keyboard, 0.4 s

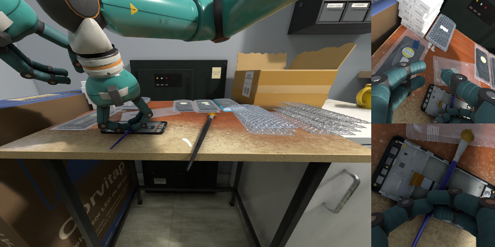R -137 132 290, 0 92 39, 89 -18 43, 0, tips 0 -9 130, 12 2 129, -12 6 131. L -257 -4 297, 2 59 81, 88 -40 27, 20, tips 0 19 145, 12 -18 146, -12 -18 147. Camera 141, 0 38 92, 100 0 0

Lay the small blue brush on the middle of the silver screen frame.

R> z12 thumb 0 -10 1 index 0 12 1 middle 0 11 0
